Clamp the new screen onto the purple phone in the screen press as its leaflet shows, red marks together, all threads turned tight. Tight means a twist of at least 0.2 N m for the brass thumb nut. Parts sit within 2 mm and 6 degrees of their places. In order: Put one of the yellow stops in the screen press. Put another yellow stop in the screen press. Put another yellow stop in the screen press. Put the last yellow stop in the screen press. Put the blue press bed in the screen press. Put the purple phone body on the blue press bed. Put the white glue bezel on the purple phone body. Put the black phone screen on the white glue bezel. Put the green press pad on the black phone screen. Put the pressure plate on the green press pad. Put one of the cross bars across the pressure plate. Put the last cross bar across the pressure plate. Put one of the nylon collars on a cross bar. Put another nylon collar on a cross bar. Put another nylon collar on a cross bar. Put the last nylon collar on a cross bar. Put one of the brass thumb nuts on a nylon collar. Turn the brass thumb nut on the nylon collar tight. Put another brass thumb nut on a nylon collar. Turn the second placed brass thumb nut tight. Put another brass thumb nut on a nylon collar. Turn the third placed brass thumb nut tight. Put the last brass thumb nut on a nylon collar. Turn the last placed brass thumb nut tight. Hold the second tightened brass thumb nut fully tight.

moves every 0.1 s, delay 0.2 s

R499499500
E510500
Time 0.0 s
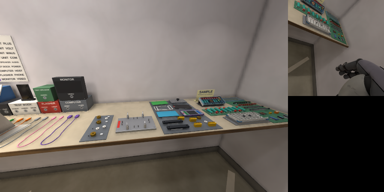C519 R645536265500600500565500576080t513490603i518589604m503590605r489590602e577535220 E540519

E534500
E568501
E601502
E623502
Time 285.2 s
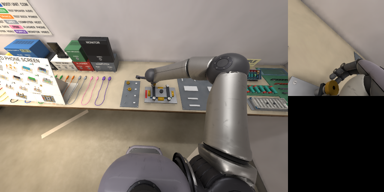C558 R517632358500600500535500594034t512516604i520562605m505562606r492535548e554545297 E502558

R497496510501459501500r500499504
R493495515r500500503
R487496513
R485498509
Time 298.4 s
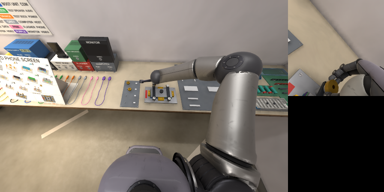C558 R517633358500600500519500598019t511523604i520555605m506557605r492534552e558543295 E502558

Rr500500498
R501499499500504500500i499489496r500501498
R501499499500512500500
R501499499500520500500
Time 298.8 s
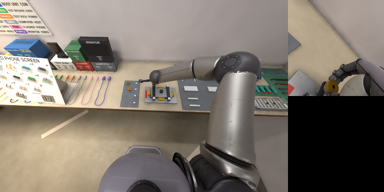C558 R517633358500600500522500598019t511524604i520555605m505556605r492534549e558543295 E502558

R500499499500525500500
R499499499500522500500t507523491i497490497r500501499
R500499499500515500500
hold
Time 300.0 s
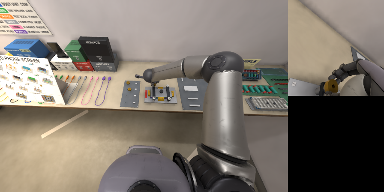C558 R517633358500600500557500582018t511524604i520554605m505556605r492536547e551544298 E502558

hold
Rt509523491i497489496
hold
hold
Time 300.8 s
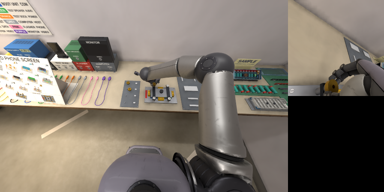C558 R517633358500600500568500573019t512524604i520554605m505556605r492536547e547546299 E502558

R499499499500489500500t498498500i500502500m501503500
R499499499500494500500t498497500i499503500m500504500
Rt498496500i500503500m500504500
Rt500492500i500508500m500507500r500499504
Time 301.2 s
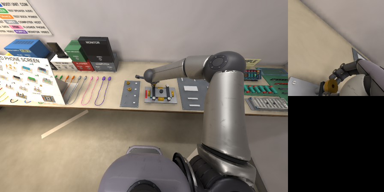C558 R517633358500600500551500586023t512522604i520557605m505558605r492536547e551544297 E502558

Ri500506500m500505500
Rt501496500r500500505
Rr500499505
hold
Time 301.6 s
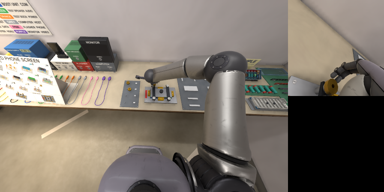C558 R517633358500600500549500587037t512514604i520564605m505565605r492535550e552544297 E502558

hold
R493489501500498500500t500499500i500502500m500501500r500500501
R484480504500495500500
R467480508500489500500
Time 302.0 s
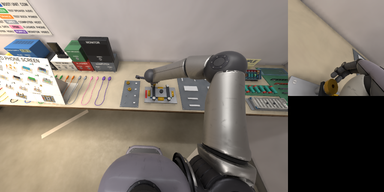C558 R517633358500600500549500587038t512514604i520565605m505565605r492534555e552544297 E502558

R452489512500483500500
R440497515500479500500
R435501516500478500500
R434503516500478500500
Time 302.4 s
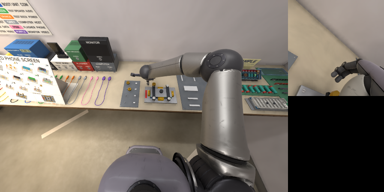C558 R507628361500600500538500592040t512513604i520566605m505566605r492534555e548543298 E502558

R434505516501479500500
R436511516501482500500
R439517515501486501500
R447522513501491501500
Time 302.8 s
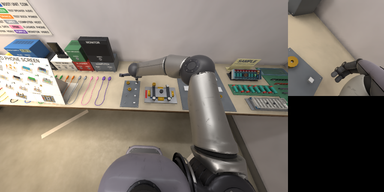C558 R486629366501600499515500599040t512513604i520566605m505566605r492534555e537549301 E502558

R457522510
R472516506
R485509503
R495503501500500500500
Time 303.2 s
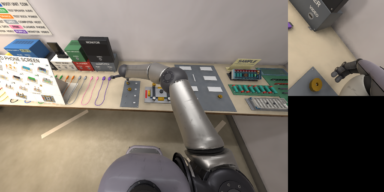C558 R470635371500600500505500600040t512513604i520566605m505566605r492534555e524560302 E502558

hold
hold
R500499499
R500501499
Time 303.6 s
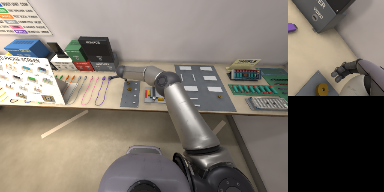C558 R468637371500600500505500600040t512513604i520566605m505566605r492534555e520565301 E502558

R500505499
R501510500
R500515500
R500517499t500505500i500495500m500495500
R500516499
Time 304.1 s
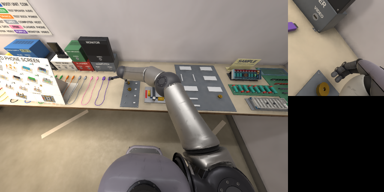C558 R468638371500600500505500600040t512513604i520566605m505566605r492534555e519565301 E502558

R500512499t500505500i500495500m500495500
R500507499501499500500t500504500i500496500m500495500
Rt500504500i500496500m500495500
Rt500504500i500496500m500495500
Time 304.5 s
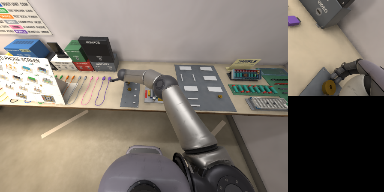C558 R468644371500600499505500600031t512517604i520562605m505561605r492534555e518569301 E502558

Rt500504500i500496500m500495500
Rt500499500i500496500m500495500
Rt500499500i500496500m500500499
Rt501505499i500499500m500498499
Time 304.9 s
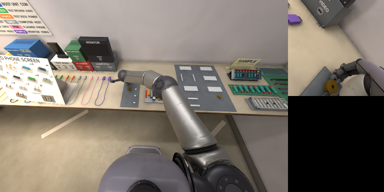C558 R468645371500600500504500600023t512521605i520557605m505556606r492534555e518569301 E502558

Rt501513497i499498499m500496498r500500499
Rt501517496i499496499m500493498r500500497
Rt501514496i499495498
Ri499493498m500492497
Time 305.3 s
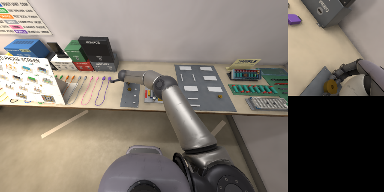C558 R468645371500600500504500600022t513521604i520556605m505555605r492534555e518569301 E502558

R499499499500501500500r500500498
Rt501513496r500500498
hold
Rt501514496r500500498
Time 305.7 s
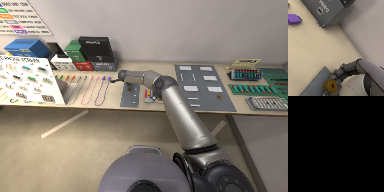C558 R468645371500600500504500600020t513523604i520556605m505555605r492534552e518569301 E502558

Rr500500498
Rt501515496r500500498
Ri499493498m500492497r500501498
R500491499
R500477499
R507463496500499500500
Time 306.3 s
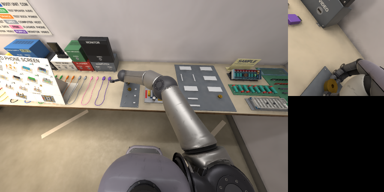C558 R468645371500600500505500600020t513523604i519556605m505555605r492534548e518570301 E502558

R518455489500497500500r499501499
R535460481500495500500
R549471472500493500500
R559483466499492500500
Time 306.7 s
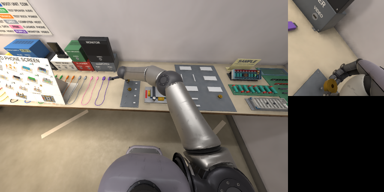C558 R470636370500600500504500600020t513523604i519556605m506555605r492535547e522562302 E502558

R563491463499491500500e568464488
R565494461499491500500e569471483
R566495461499490500500e569477479
R565495460499490500500e568480473
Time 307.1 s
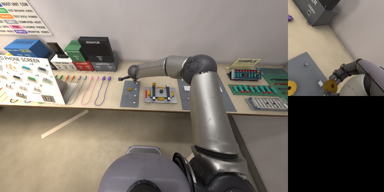C558 R486629362500600501496499600020t513523604i519556605m506555605r491536547e541547300 E502558

R565496461499490500500e568485468
R565497461499491500500
R565497461499492500500
R565497461499492500500
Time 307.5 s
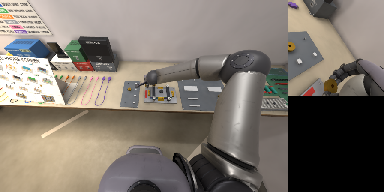C558 R507627350500600501485499599020t513523604i519556605m506555605r491536547e562540292 E502558

R565498461500492499500
R558502464500493499500e550504449
R546508471500495500500e540510458
R531510480499497500500e526511472
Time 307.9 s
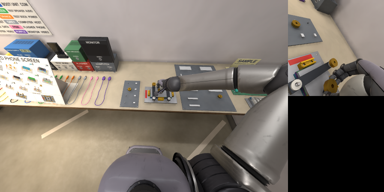C558 R528626338500600500477500597020t513523604i519556605m506555605r491536547e582538278 E502558

R516508489
hold
hold
hold
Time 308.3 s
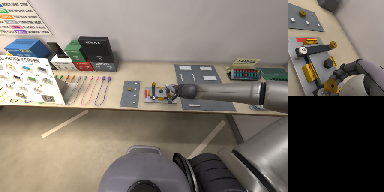C558 R540628330500600500472500596020t513523604i519556605m506555605r491536547e592541267 E502558

hold
hold
Rt500515496i500493498m499492497
R499500500
hold
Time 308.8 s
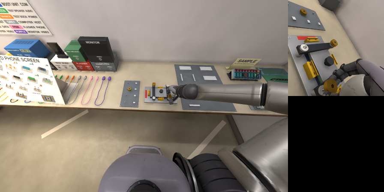C558 R540629330500600500472500596020t513523604i519556605m506555605r491536547e593541266 E502558

hold
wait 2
R499501499
R499505499
R499509499
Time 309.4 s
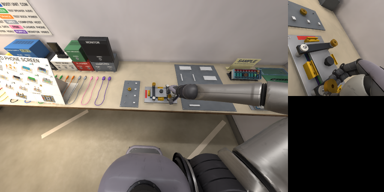C558 R541629330500600500472500596020t512523604i520556605m505555605r491536547e592541267 E502558

R499508499
hold
hold
hold
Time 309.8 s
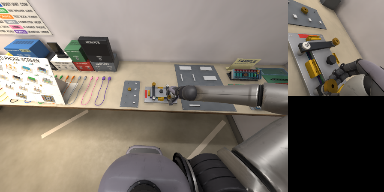C558 R541631330500600500472500596020t512523604i520556605m505555605r491536547e593543267 E502558

hold
R499500499500522500500t502516495i499493498
R499500500500545500500m500491497
R499500500500564500500
R498500500501572500500
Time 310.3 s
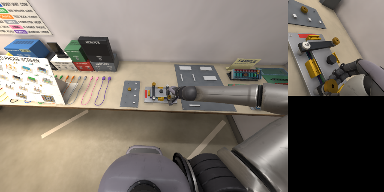C558 R540632330500600500476500597020t512523604i521555605m505555605r491536547e593543268 E502558

R498500500501575499500
R498500500501575499500e456506545
R499500499501575499500
R498500499500568499500t503513497i499495499m500494498
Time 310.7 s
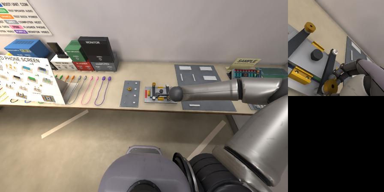C558 R541632330499600499546501589020t511522604i521555605m505555605r491536547e585545279 E502558

R498500499500535499500t501505499i500499499m500498499
R498500499500495499500t500499500i500501500m500501500
R499500499500464500500t500498500i500502500m500502500
R499500499500448500500t500497500i500503500m500503500
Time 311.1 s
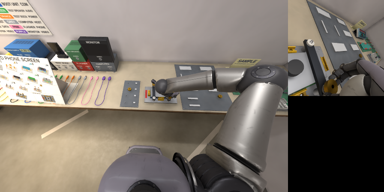C558 R541632330500600500593500536020t511522604i521555605m505555605r491536547e574548290 E502558

R499499499500443500500t500496500i500504500m500504500e535496470
R499499499500442500500t501492500i500508501m500509500r500499504
R499499499500442500500i499507501m500508500
R498499500500444500500i499506500r500500505
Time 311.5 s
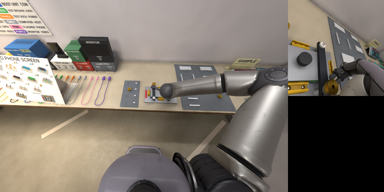C558 R541632330500600500568500573027t511519604i521558605m505559605r491536547e581546284 E502558

R498497507501459500500t501498500r501499505
R498496514501476500500e507500490
R494496516r500499503e497499503
R490498514e491499510
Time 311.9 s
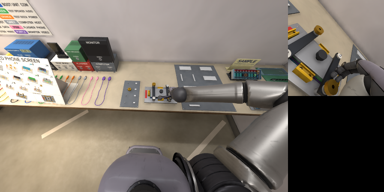C558 R540632330500600500515500599041t512512604i520566605m505566605r491535552e590546274 E502558

R489498514e489498512
R491499516t501506500e489499512
R497499517t502508500e492500509
R504499517t500511500e496500505
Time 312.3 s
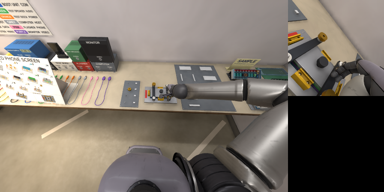C558 R538631335500600500506500600048t512506604i520567605m505566605r491534555e589545275 E502558

R511499513t498512500e500501500
R515500508t496510500e505502495
R517500501
R516500494t494502500
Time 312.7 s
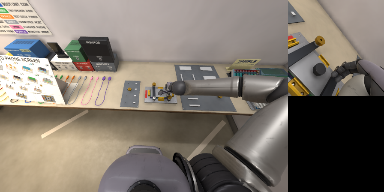C558 R539631339500600500506500600042t518511605i520567605m505566605r491534555e587545277 E502558

R510500488t495498500
R504500484t497496500
R497500483t499494500
R491500484t501491500
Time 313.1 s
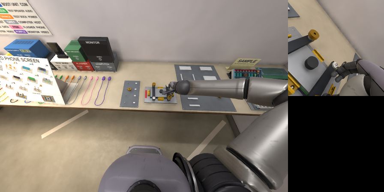C558 R544631339500600500506500600034t511520604i520567605m505566605r491534555e590545274 E502558

R485500488t503489501
R481500494t505489501
R480499501t509491501
R482499508t512496501
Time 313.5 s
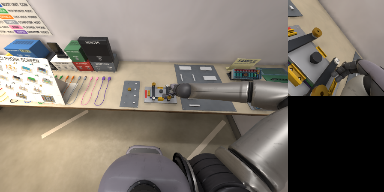C558 R543631335500600500506500600037t505517603i520567605m505566605r491534555e591546272 E502558

R489499514t512502501
R496499517t508506500
R504500516t504507500
R510499512t500506500
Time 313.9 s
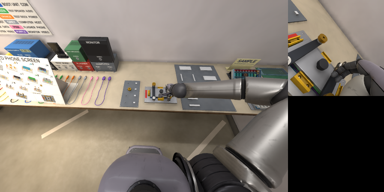C558 R538631336500600500506500600050t514504604i520567605m505566605r491534555e588545276 E502558

R513499506t497505500e506503495
R515499500e509504491
R515500494t493503500e512504488
R513500488t491500500e512503486
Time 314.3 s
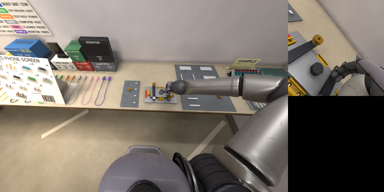C558 R540631340500600500506500600043t522511604i520567605m505566605r491534555e587545277 E502558

R506500483t489496501e511503488
R499501481t489492501
R492501482t492487501
R486501486t497485501
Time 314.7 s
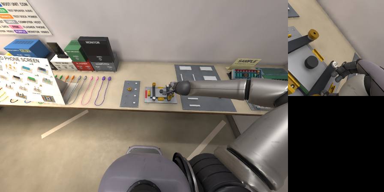C558 R544631338500600501507499600031t516523603i520567605m505566605r491534555e590546273 E502558

R482501493t501486501
R481500500t506489501
R483500508t509495501
R488499513t511500501
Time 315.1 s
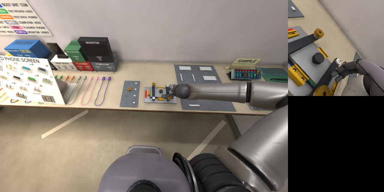C558 R541632334500600500506500600044t503510604i520567605m505566605r491534555e590546273 E502558

R495499516t510505501
R502499516t508510500
R509499513t504512500
R514500508t500514500
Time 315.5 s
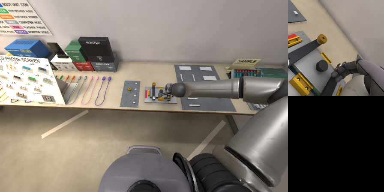C558 R538632337500600500506500600054t513500604i520567605m505566605r491534555e587545277 E502558

R516500501t496512500
R517500495t494510500
R513501489t492505500
R507501484t490499500e512505487
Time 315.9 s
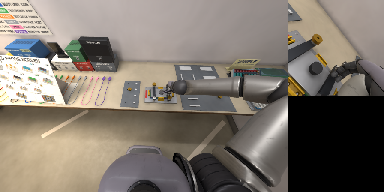C558 R541631340500600500506500600041t523513604i520567605m505566605r491534555e588545276 E502558

R499501482t489494500
R492501482t490489501
R486501486t494485502
R481500492t499483502
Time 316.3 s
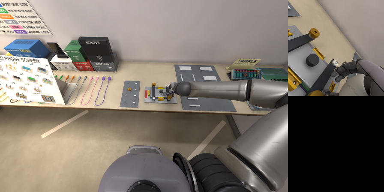C558 R544631337500600500506500600028t513525602i520567605m505566605r491534555e591546272 E502558

R480500499t505484502
R482499507t510489502
R487499513t514496502
R494499516t513503501
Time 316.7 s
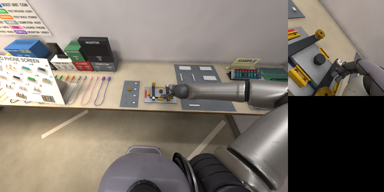C558 R540632334500600500506500600045t500509603i520567605m505566605r491534555e589546274 E502558

R503500516t510509501
R509500513t506512500
R514500508t501513500
R516500502t497513500
